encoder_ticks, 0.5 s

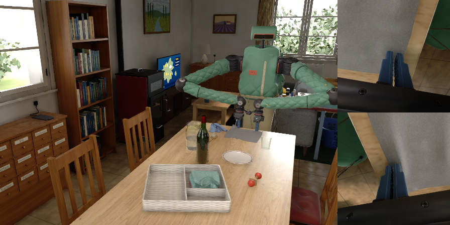R joints 72 40 -105 132 62 -80 10, 460 -73 23, -3 0 -100, 100 -6 -3, 2. L joints 74 39 -107 131 64 -78 3, 469 70 22, -3 0 -100, -100 6 3, 5. Torso joints 701. Base. Camera 2655 320 811, -87 -40 -30, -42 91 0
2865,2505,852,3555,2758,1136,2159,2,2895,2494,826,3543,2772,1159,2086,5,701,0,0,2048

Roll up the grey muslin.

2875,2509,879,3514,2895,1145,2089,6,2913,2490,842,3499,2913,1165,2018,0,701,0,0,2048
